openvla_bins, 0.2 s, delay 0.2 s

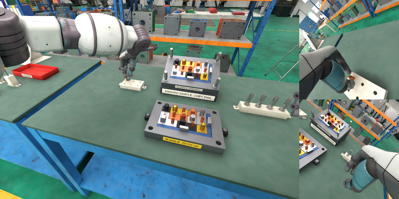R 416 45 357, 0 79 61, 11 -61 79, 23, tips 21 37 153, 33 79 155, 9 80 155. L -132 -138 795, -15 85 50, 63 47 -62, 9, tips 21 -37 153, 23 -79 155, 9 -54 92. Base. Camera 425, 0 -79 -61

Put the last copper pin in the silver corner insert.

128 128 128 128 128 128 49 128 128 128 128 128 128 128 128 128 128 128 128 128 128 128 0 128 125 128 129 132 128 128 128 128 128 128 128
